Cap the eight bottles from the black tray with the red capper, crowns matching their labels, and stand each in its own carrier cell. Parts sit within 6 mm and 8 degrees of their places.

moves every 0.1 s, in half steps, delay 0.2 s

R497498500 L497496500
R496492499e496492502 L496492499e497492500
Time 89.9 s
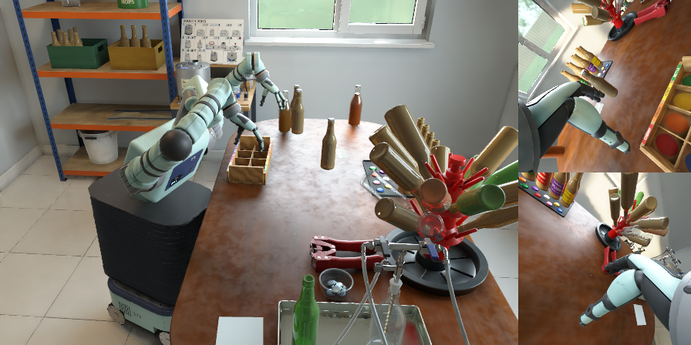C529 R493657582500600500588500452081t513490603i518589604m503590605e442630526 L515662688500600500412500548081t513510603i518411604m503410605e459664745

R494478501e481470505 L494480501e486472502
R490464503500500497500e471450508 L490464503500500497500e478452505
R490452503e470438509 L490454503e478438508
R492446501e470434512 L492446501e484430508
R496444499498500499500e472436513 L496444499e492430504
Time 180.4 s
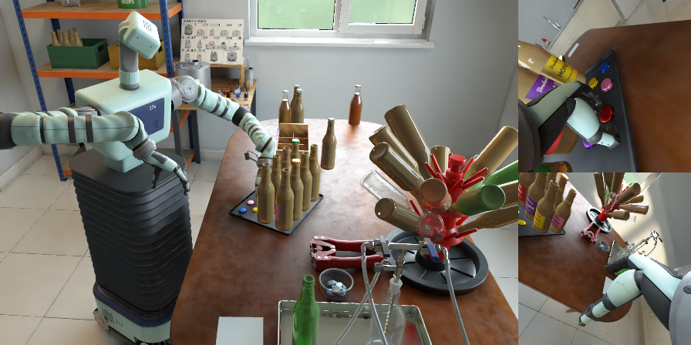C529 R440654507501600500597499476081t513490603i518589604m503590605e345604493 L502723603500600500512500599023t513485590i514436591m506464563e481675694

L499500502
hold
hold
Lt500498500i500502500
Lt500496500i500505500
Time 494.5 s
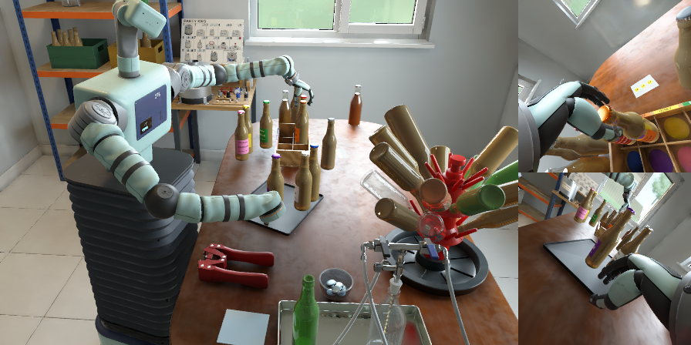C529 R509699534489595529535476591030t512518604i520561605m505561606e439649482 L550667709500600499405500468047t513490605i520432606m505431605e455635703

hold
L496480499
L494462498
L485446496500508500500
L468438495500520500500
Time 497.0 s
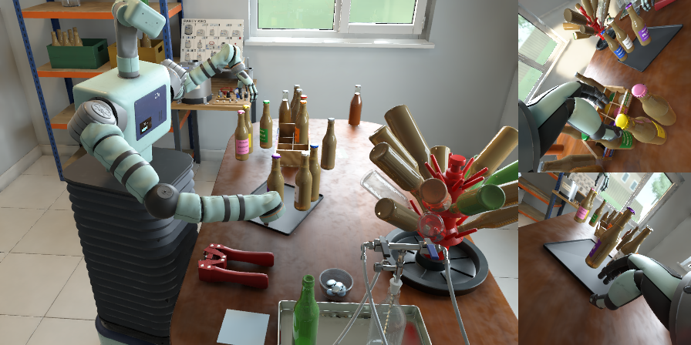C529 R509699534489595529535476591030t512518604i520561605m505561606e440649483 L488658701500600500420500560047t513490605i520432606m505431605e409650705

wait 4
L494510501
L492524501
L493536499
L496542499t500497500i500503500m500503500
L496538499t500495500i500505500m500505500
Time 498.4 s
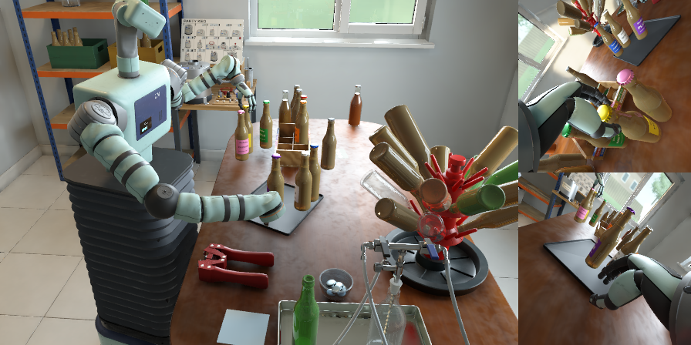C529 R509699534489595529535476591030t512518604i520561605m505561606e440649482 L487670702500600500420500560034t513485605i520439606m505438605e407658700

Lt500495500i500506500m500505500
Lt500495500i500506500m500505500
Lt500500499i500501500m500505500
Lt500494499i499504499m500502499
Lt501485496i498508497m500505497
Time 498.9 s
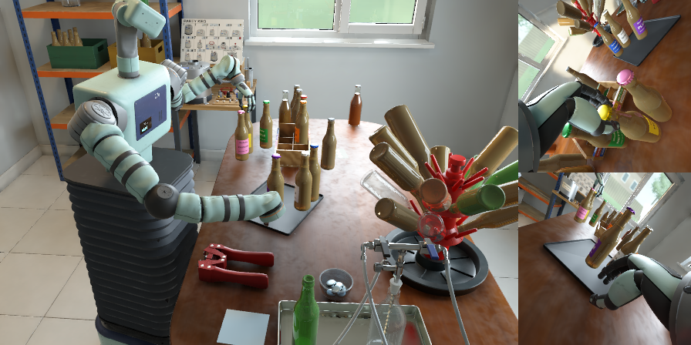C529 R509699534489595529535476591030t512518604i520561605m505561606e440649482 L487670702500600500420500560024t513481605i521445606m505444606e408659700

Lt501482495i498509497m500506497
hold
L496488499
L497476500i499509497
L503460500t502484496i499510497m500507497
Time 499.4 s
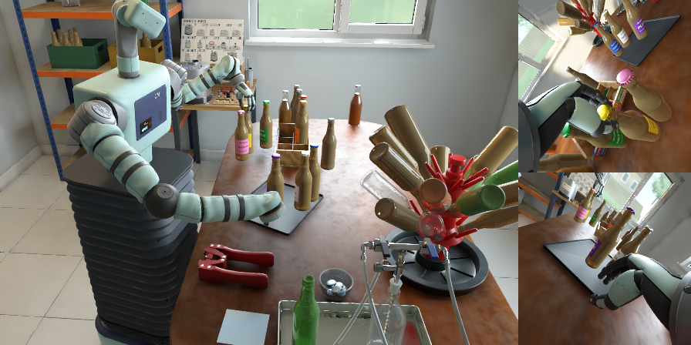C529 R509699534489595529535476591030t512518604i520561605m505561606e440649482 L487670702500600500420500560021t513479604i520445606m505445605e408659700

L507446501t502482495i498511497m499508497
L514444498500498500500t502479494i498512496m499510496e520468523
L519452495t502478493
L529460489500498500500
L538466484500496500500t502479493
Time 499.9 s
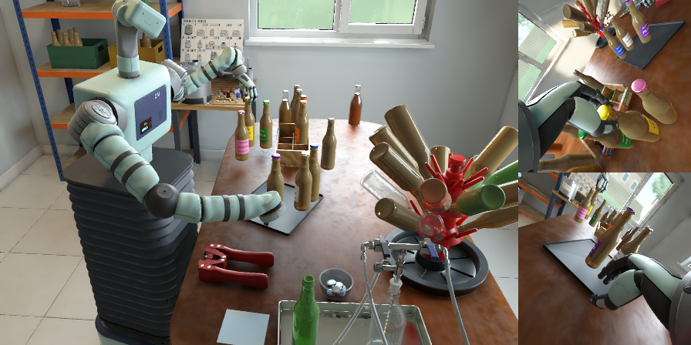C529 R509699534489595529535476591030t512518604i520561605m505561606e440649482 L490660702500600500419500559021t513479604i521446606m505445605e410652704

L548464474501496498500
L557458463501494498500e557478512
L566452458498494499500
L576452458498494499500
L583466463501494498500
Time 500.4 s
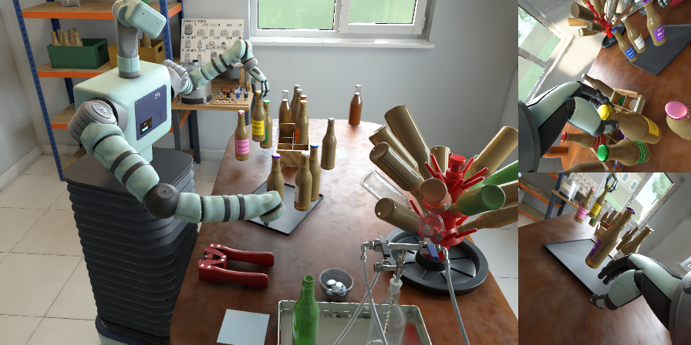C529 R509699534489595529535476591030t512518604i520561605m505561606e440649482 L503651695500600501417499556021t513478604i521446606m505445605e421645709

L586484471501492498500e577478492
L588492485500492497500
L586492497500494497500
L580494505500494497500
L572494509500494497500
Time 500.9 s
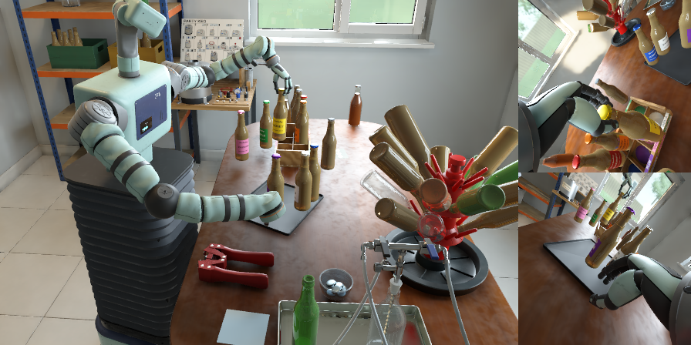C529 R509699534489595529535476591030t512518604i520561605m505561606e440648482 L528647688499600500414499550021t513478604i521446606m505445605e442635708

L559492509500496497500
L548490510501496498500
L535492507
L523494503
L513494500500498497500
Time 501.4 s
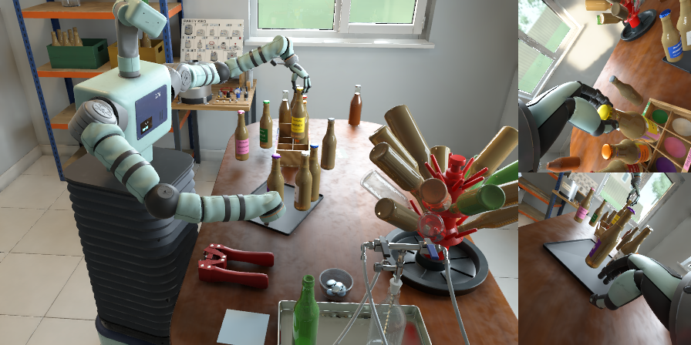C529 R509699534489595529535476591030t512518604i520561605m505561606e439649482 L546646691499600500412499547021t513478604i521446606m505445605e458630703

L506492499
hold
L497492498
hold
hold
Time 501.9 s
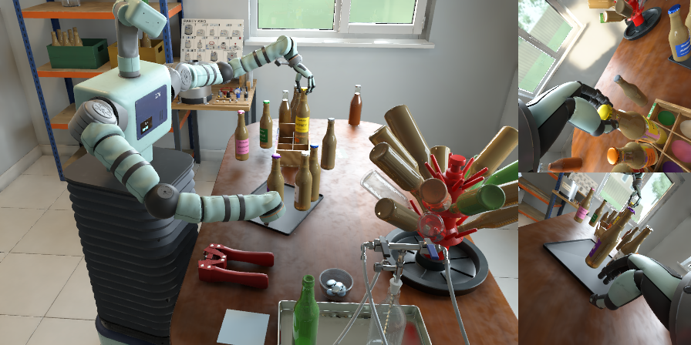C529 R509699534489595529535476591030t512518604i520561605m505561606e439649482 L549647691500600500411500546021t513478604i521446606m505445605e462629701

hold
hold
Lt503479493i497513496
hold
hold
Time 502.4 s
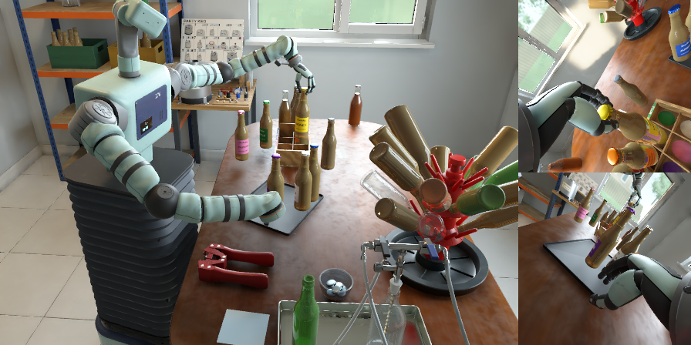C529 R509699534489595529535476591030t512518604i520561605m505561606e439649482 L549647691500600500411500546021t513478604i521446606m505445605e462629701

L495506496
L494524498
L496542499
L496552499501500498500e497542490
L494546498
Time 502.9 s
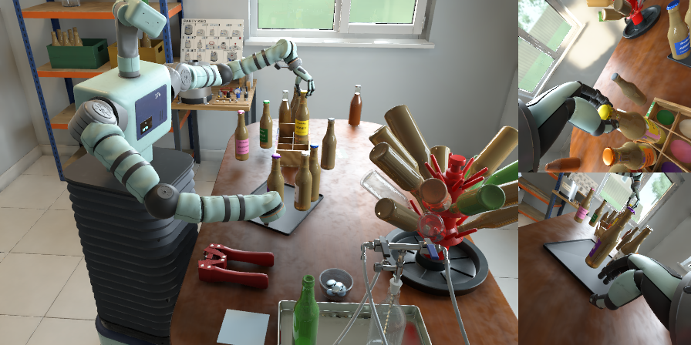C529 R509699534489595529535476591030t512518604i520561605m505561606e439649482 L549651691500600500411500546021t513478604i520446606m505445605e461631701

L495530496
L495510496
hold
hold
L496492499
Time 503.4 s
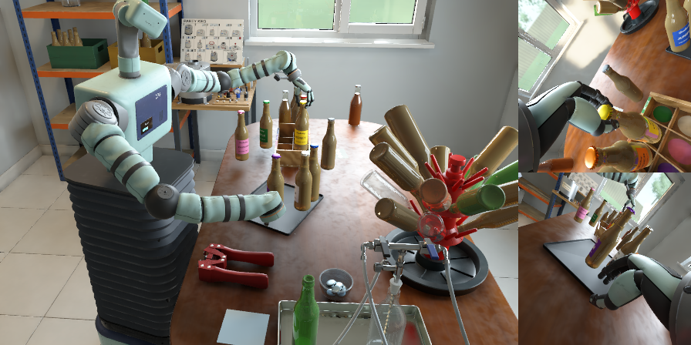C529 R509699534489595529535476591030t512518604i520561605m505561606e439649482 L549662691500600500411500546021t513478604i520446606m505445605e459639700

hold
Lt501479493
L497494498
L497500498
L497506498
